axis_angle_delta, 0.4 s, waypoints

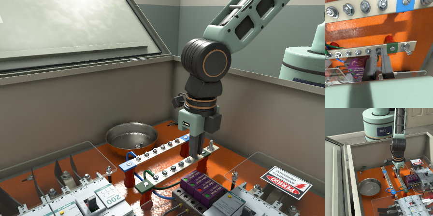R 694 -59 694, 0 -1 -100, -100 -8 0, 9. Camera 1042 218 1005, -61 -69 -39, -76 65 2

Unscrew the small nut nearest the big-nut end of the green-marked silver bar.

position: 0.0 0.1 0.0; rotation: 0.01 0.00 1.00 61.7; gripper: 0.7
